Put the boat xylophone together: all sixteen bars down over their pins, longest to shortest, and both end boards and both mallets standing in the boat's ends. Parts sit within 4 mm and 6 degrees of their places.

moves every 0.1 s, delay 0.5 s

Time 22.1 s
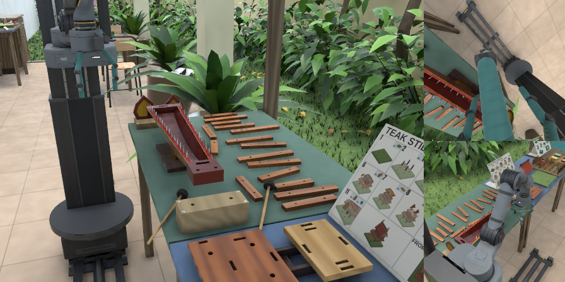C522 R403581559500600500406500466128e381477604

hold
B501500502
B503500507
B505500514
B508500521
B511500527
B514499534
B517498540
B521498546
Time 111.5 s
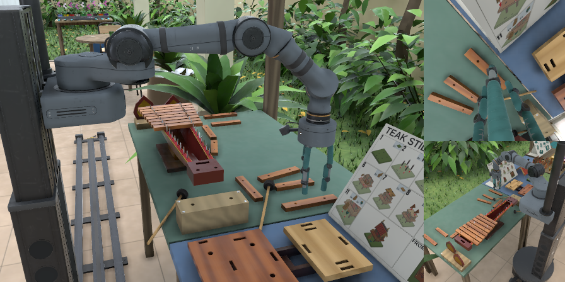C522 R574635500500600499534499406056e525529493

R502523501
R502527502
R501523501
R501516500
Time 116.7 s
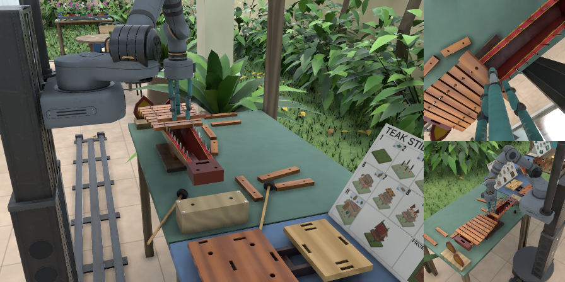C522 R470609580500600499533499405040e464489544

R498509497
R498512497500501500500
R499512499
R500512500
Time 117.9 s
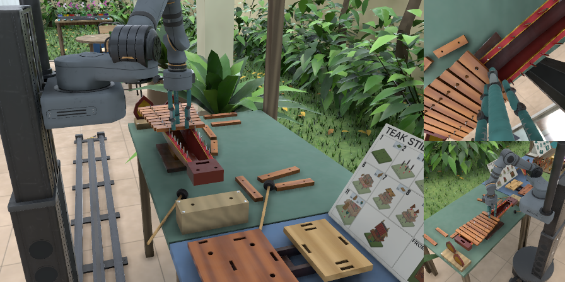C522 R469617579500600500532500405040e465494547

hold
R500497500
R500491500
R508487502500500500507
R521485505
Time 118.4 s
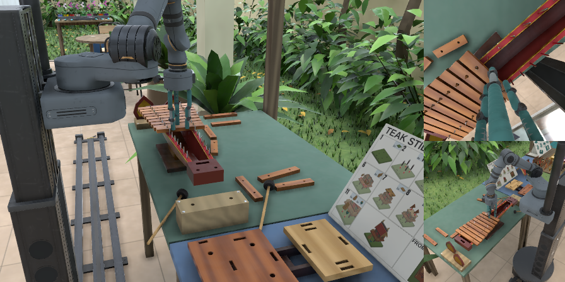C522 R469617579499600500532500405049e465494547

R535489509
R545496513
R549503514
R550506514500499499500
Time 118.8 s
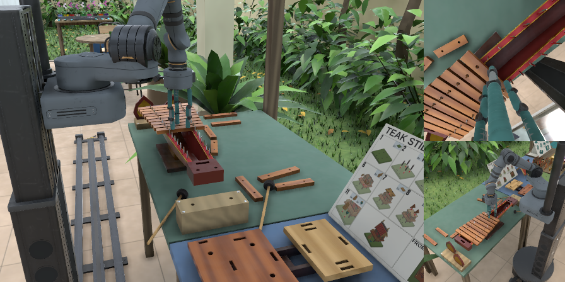C522 R469615579499600500532500405049e465492546

R550510513
R550514513500500499500
R548519513e527531509
R546523513e526534510
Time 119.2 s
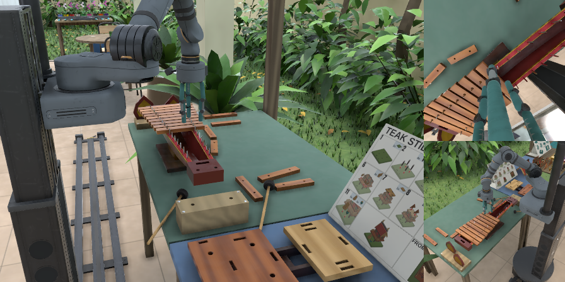C522 R488611585498600500532500405056e476494547

R544526512
R543529512
R540529512
R536527510
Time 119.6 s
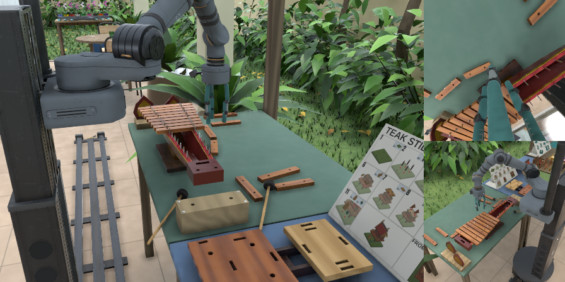C522 R509617591498600499532500405056e489505552

R529521508
R519514506
R510508504
R504503502
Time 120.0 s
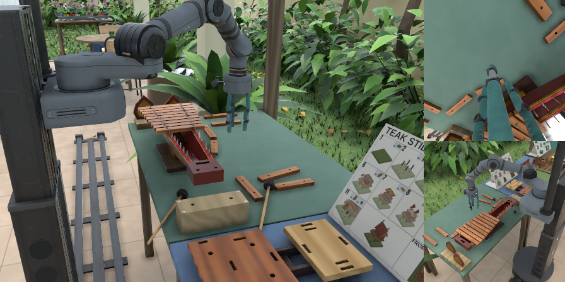C522 R526628596498600499532500405056e500522558

hold
hold
hold
B500502500
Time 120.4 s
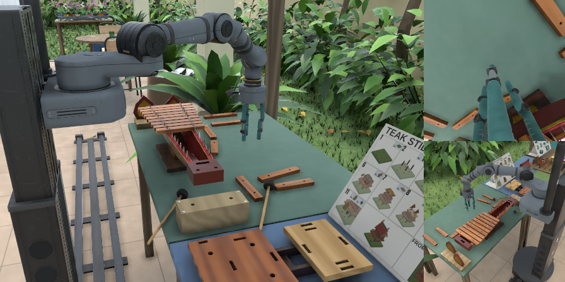C522 R536636599498600499533500405056e504532561

B500509500
B500518500
B500527500
B500536500
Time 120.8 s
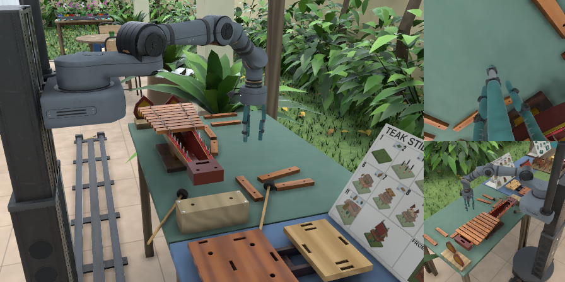C522 R537636599499600500532500405056e504532561

B500544500
B500551500
B500557500
B500562500
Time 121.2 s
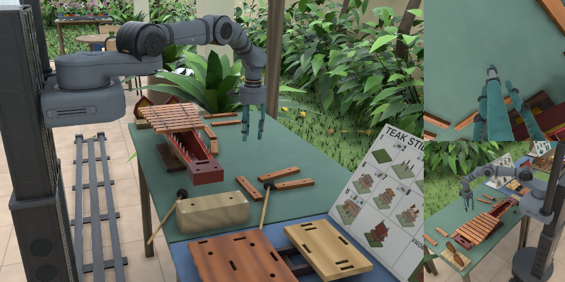C522 R535636606499600500532500405056e502532568

B500566500
B500568500
B500569500
B500569500
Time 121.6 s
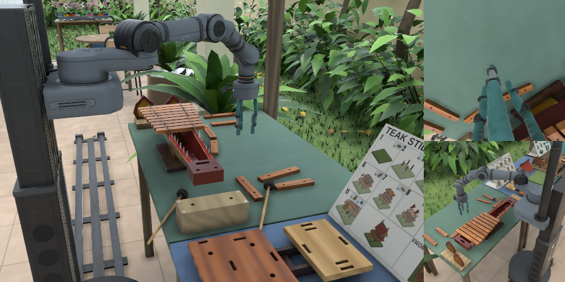C522 R528636626499600500532500405056e495532588

B500568500
B500565500
B500561500
B499555500
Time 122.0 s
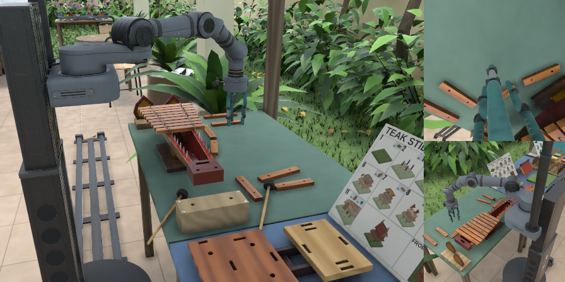C522 R518636654499600500532500405056e485532616

B499549500
B501542500
B501535500
B499526500
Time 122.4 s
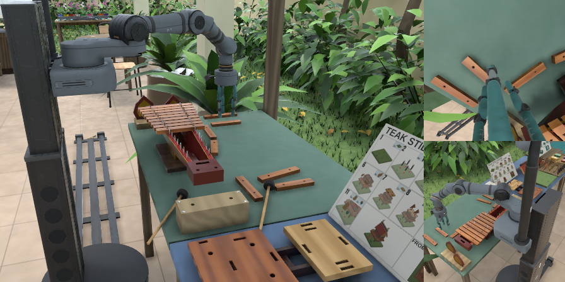C522 R510636679499600500532500405056e476532643

B499517500
B500508500
hold
hold
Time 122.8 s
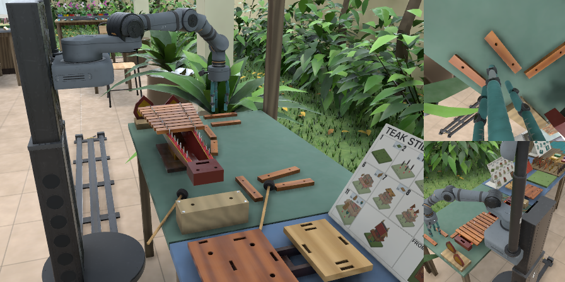C522 R503636700499600500532500405056e470532661

hold
hold
hold
hold
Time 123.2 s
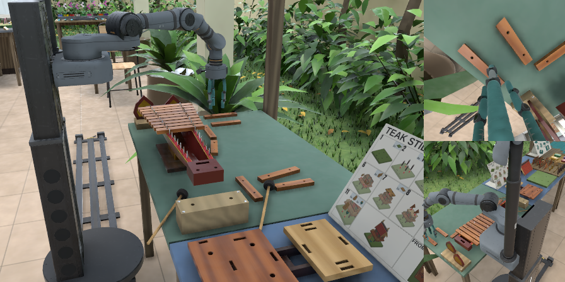C522 R501636704499600500532500405056e468532666

hold
R500500500
hold
hold
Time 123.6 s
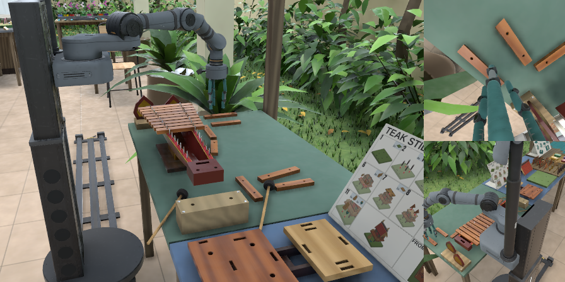C522 R501636704499600500532500405056e469532665

R500505501
R500511501
R499519502
R499525503500500499500
R500523503
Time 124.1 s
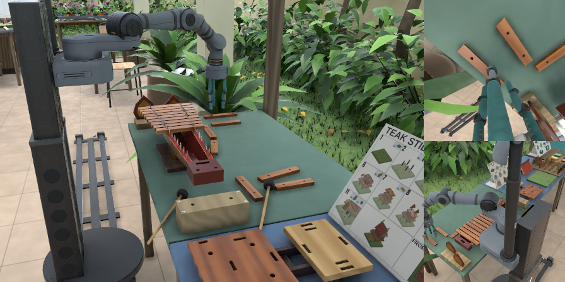C522 R502636704499600500532500405056e469532666

R500516501
R500508500
R500503500
hold
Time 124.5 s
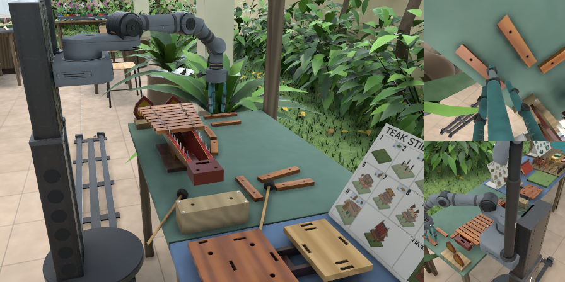C522 R501645705500600500532500405056e468539667

R500500500500500500474
hold
R500500500
hold
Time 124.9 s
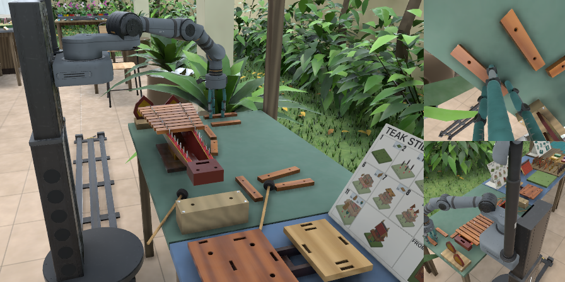C522 R501648705500600500532500405056e468543668

hold
hold
hold
hold
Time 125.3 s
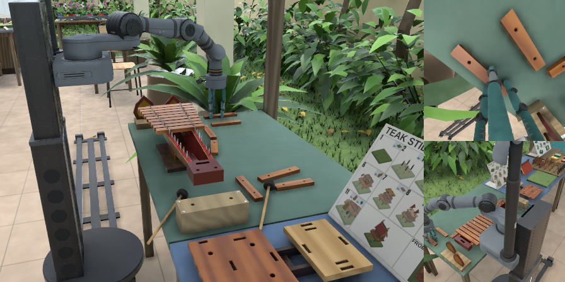C522 R501648705500600500532500405042e468543668

hold
hold
R500493500
R500485499
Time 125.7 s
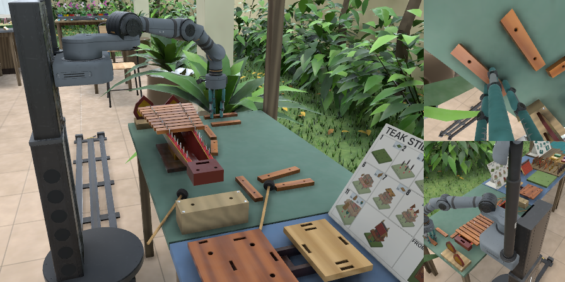C522 R501648705500600500532500405041e468543668

R499471497
R498460492
R494456479
R490460466
R488467457
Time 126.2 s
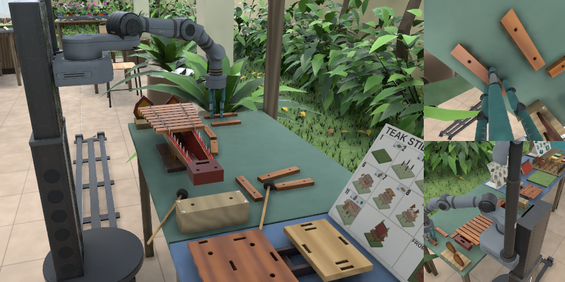C522 R501646705500600500532500405040e468540667

R487472453
R486474451e492464460
R486475451
R486477450
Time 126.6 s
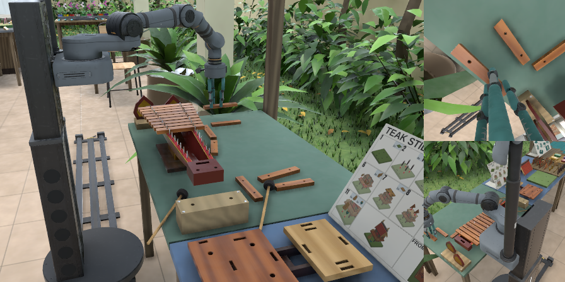C522 R500630699501600500532500405040e467520659

R486479449
R485483448
R485486447
R485490446
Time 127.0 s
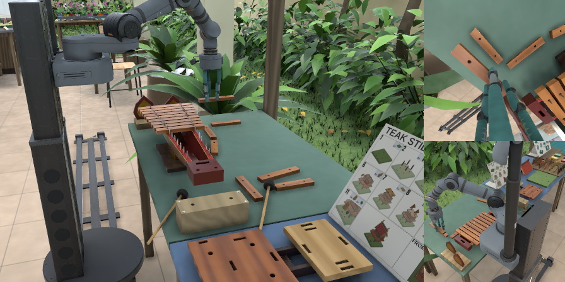C522 R495618679501600500532500405040e464503642

R485493446
R485497446500500501500
R485499446
R485500446
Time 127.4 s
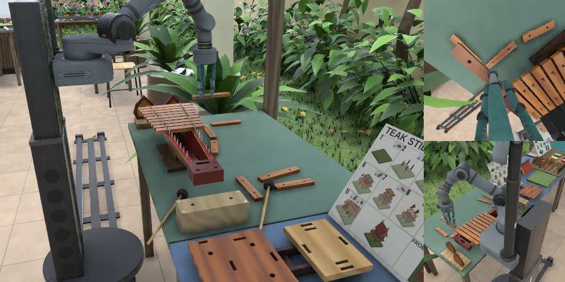C522 R489609656501600500532500405040e459491625

R485500446
R484500446e489494464
R484500446e487495463
R485499446
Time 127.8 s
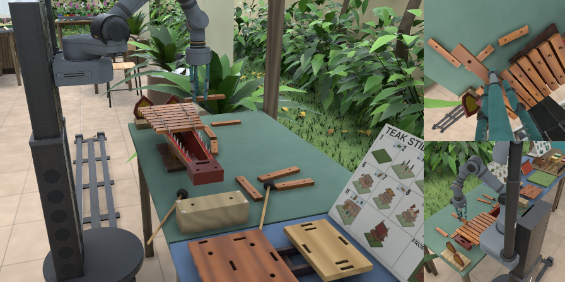C522 R482607630500600501532501405040e455484609

R485500446
R485500446
R485500446
R486501450
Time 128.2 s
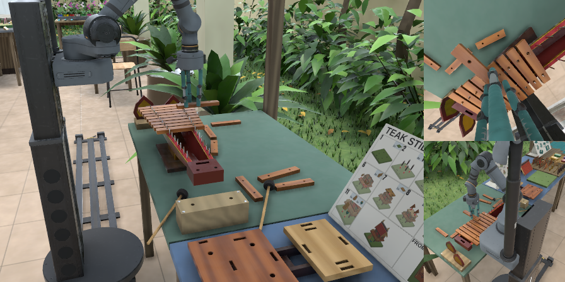C522 R476607606500600501532501405040e450481593

R488503456
R492507471
R496510487
R500508497
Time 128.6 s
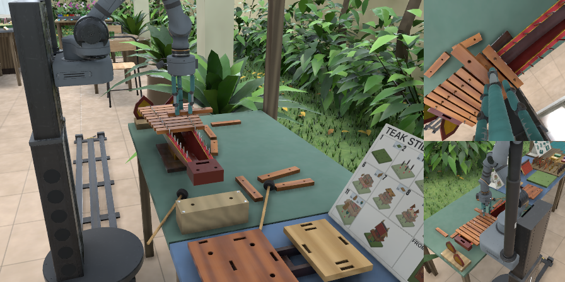C522 R471607586500600501533501405040e445479577

hold
hold
hold
R501504502
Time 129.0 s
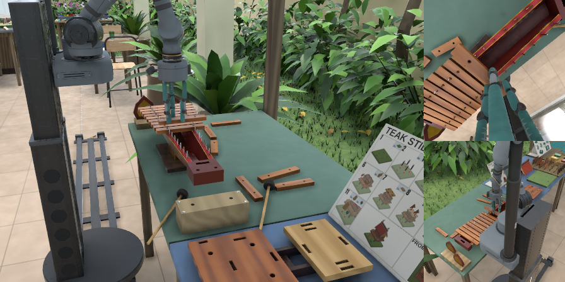C522 R467609569500600501532501405040e445481568

R502509503
R502511502
R501512501
R500511500499500500500
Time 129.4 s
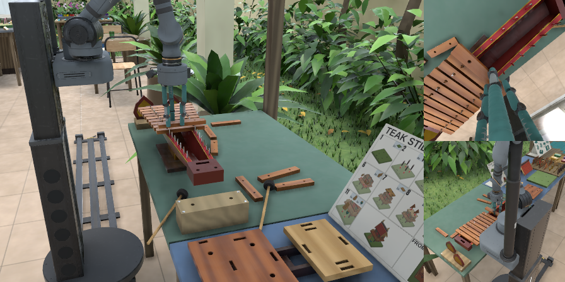C522 R467610569500600500532500405040e445481568

R500509500
R500505500
hold
hold
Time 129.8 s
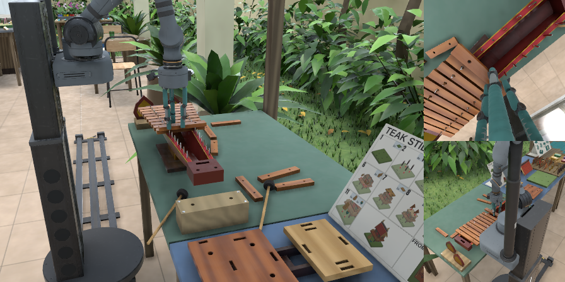C522 R467615570500600500532500405040e449485569

R500501500500500500510
R500501500500500500508
hold
hold
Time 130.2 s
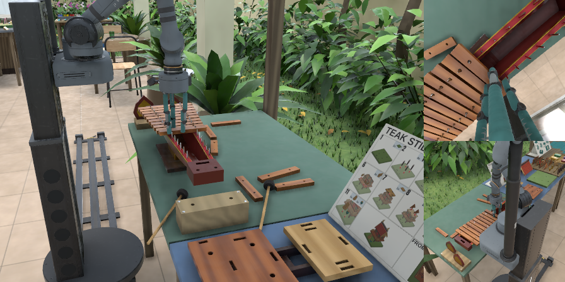C522 R467617570500600499532500405040e451487569

R500497500
R501492500
R508486502500499500507
R519482505500498500500
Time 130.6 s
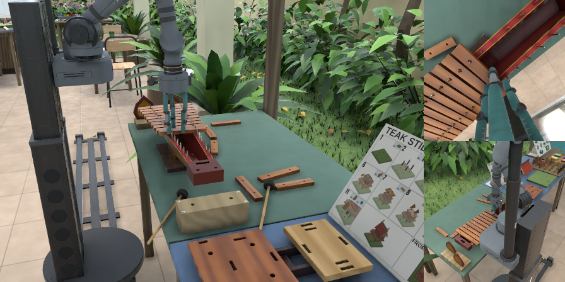C522 R467617570500600500532500405048e451487569

R533484509500498500500
R544489513500497500500
R550494514500497500500
R551497514500497500500
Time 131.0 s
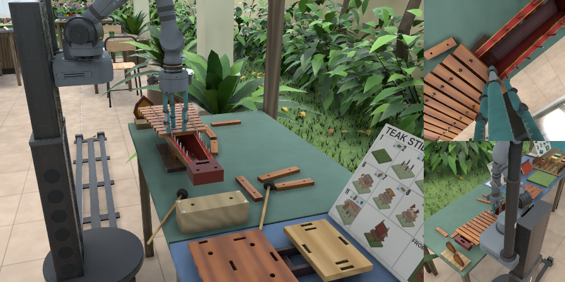C522 R468615570500600500532500405049e449484569

R550502514500497500500e526518511
R550507514499496499500e526523512
R549512514499496499500
R548516513500496499500
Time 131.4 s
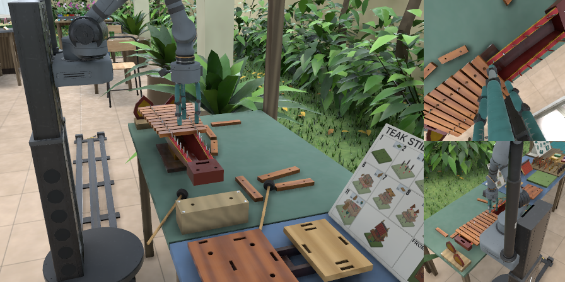C522 R483609575500600500536500407056e455485573

R546522513500497498500
R544527512500497498500
R542529512500496498500
R542531511500496498500
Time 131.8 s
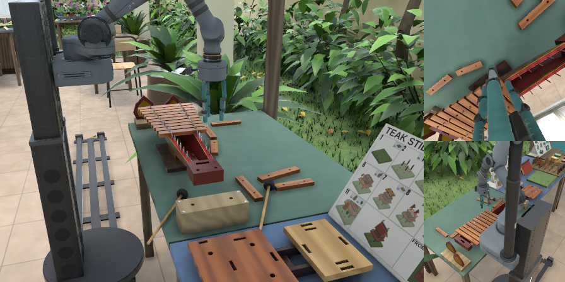C522 R507611582499600500542500409056e468495579

R540530510500497498500
R537528509500497499500
R529522508
R520515505500499498500
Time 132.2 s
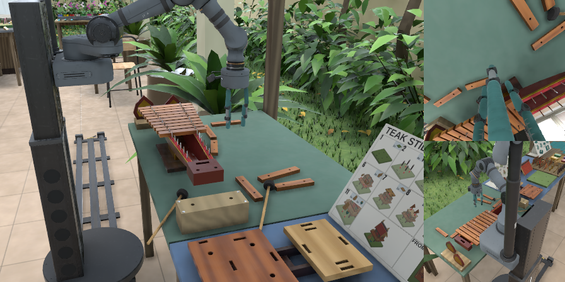C522 R526622588499600500546501411056e481511584

R511508502
R505503500
hold
hold
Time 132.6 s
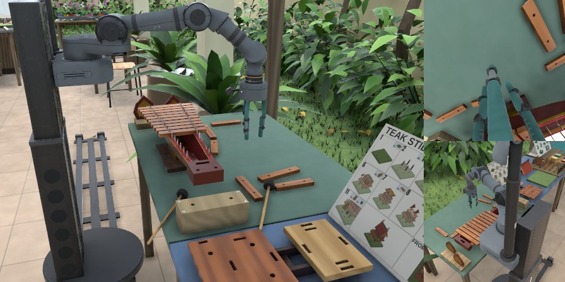C522 R540632592498600501550501413056e490531590

R500500500
hold
hold
B500496500
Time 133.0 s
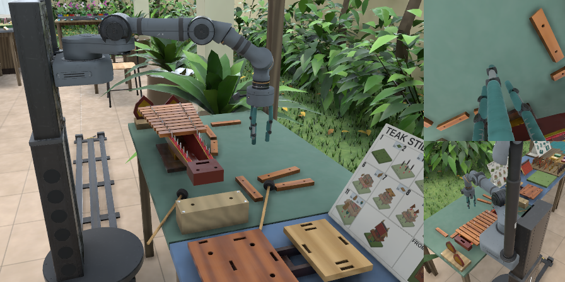C522 R544635593500600501550501414056e491536591

B500486500
B500472500
B500458500
B501447500
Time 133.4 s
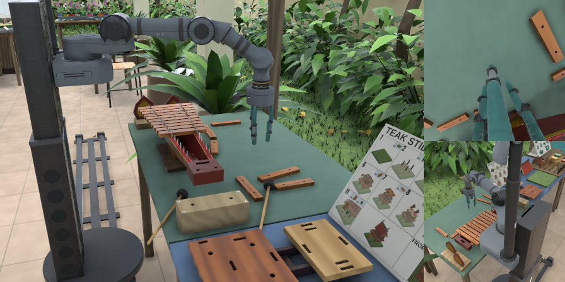C522 R544635593500600501550500414056e491535591

B501442500
B500441499
B499443499
B500450500
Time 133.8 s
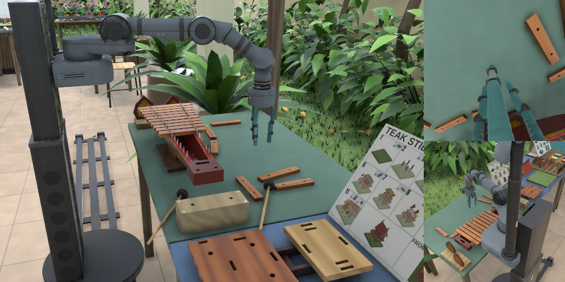C522 R546635586500600500550500414056e494535581

B501461500
R501501502499499500500 B500475500
B500489500
hold
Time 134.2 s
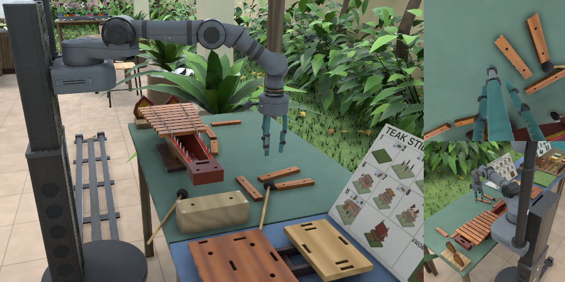C522 R556635559500600501550500413056e503535557

hold
hold
R500500499
hold
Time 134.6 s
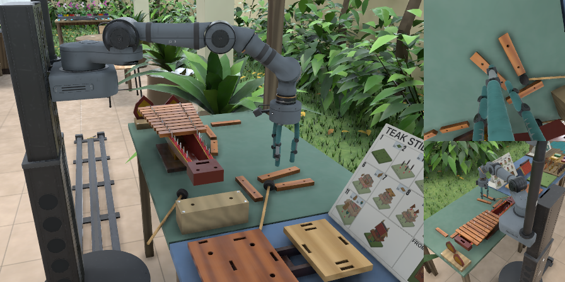C522 R560636547500600501551500414056e507536545

hold
hold
R499506499
R498514497
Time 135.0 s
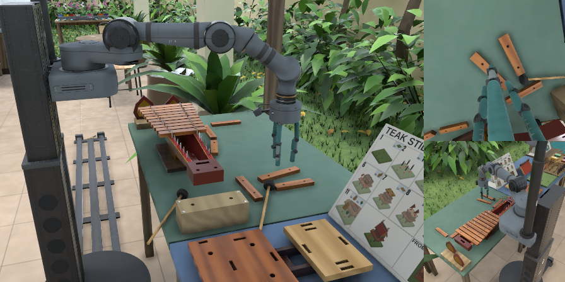C522 R560636548500600500551500414056e507535546

R497522497
R498526497500500500500
R498523499
R500516500
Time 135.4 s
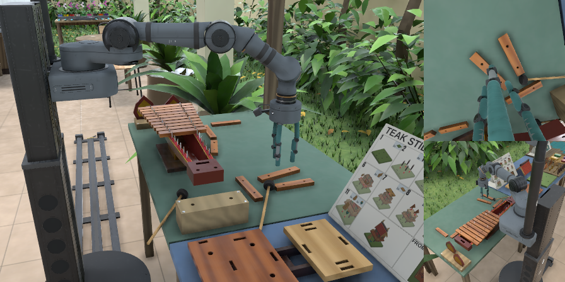C522 R559636548500600500551500414056e507536546

R501507500
hold
hold
R500500500500500500474
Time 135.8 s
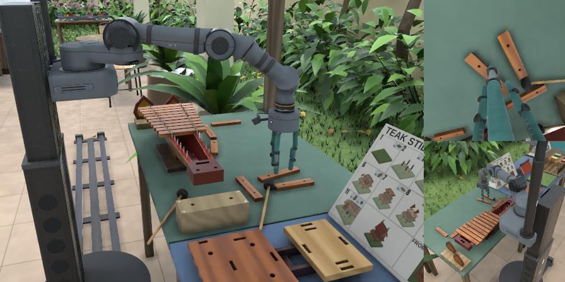C522 R558645546500600500551500414056e507544546

hold
hold
hold
hold
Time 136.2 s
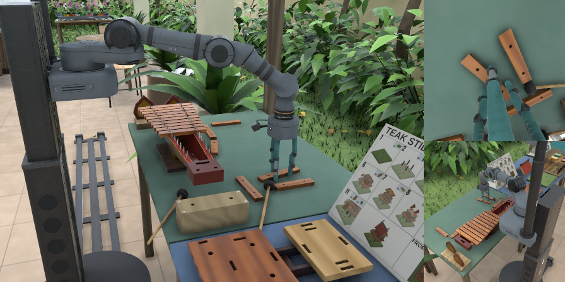C522 R558648546500600500551500414056e506546546

hold
hold
hold
hold
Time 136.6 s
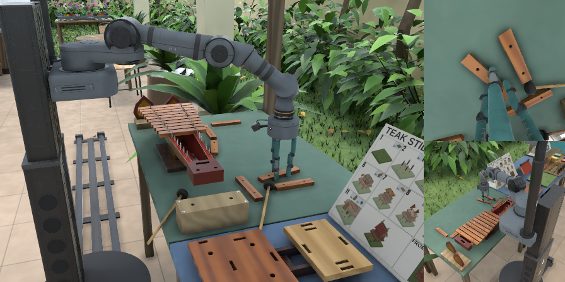C522 R558648546500600500551500414042e506546546

hold
R500494500
R500486500
R498473500
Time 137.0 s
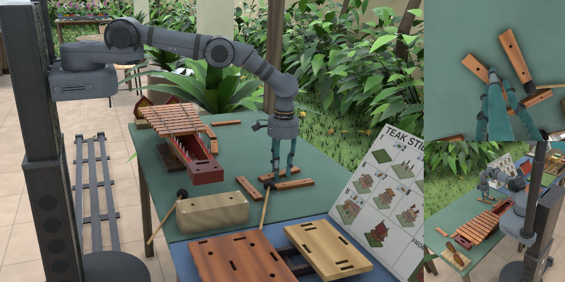C522 R558648546500600500551500414041e506546546

R494462501500501500500
R483457504500502501500
R471459507500502501500
R462464509500503501500e477447497
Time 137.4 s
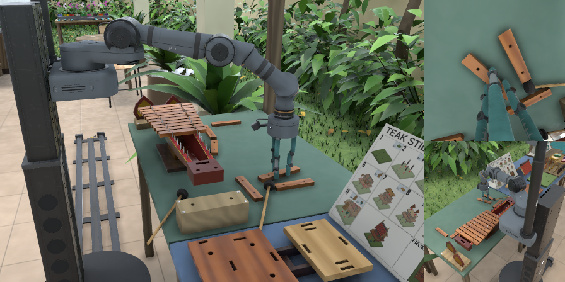C522 R559645546500600500551500414041e507543546

R456469510501503501500
R454473510501503502500
R453475511500504502500
R453477512500504502500
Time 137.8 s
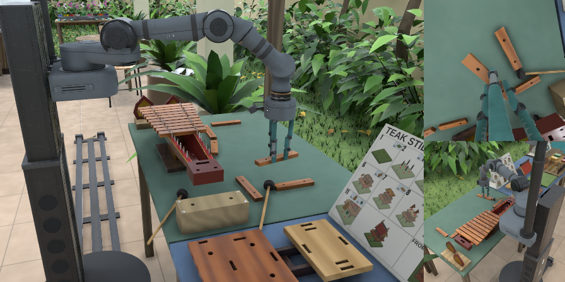C522 R552629548501600499549499413041e503521544

R451479512500503502500
R450483512501503501500
R449487512501504501500
R449491512500504502500
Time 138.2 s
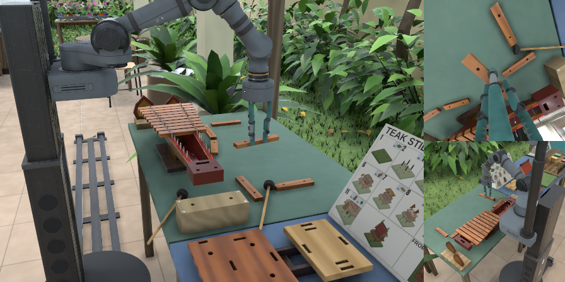C522 R530615552501600500544499410041e490501544

R448494513500504502500
R448497513500503502500
R448499512500503501500e473490508
R452501512501503501500
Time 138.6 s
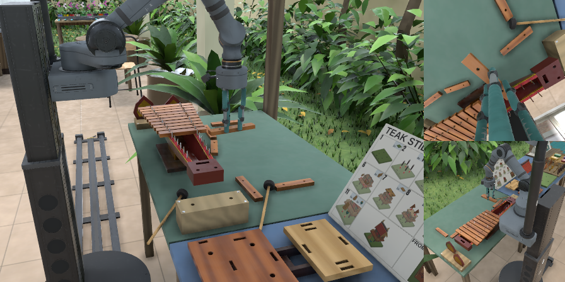C522 R511608556501600500540499408041e476487545

R458503510501503501500
R474508506
R489511504
R497508502
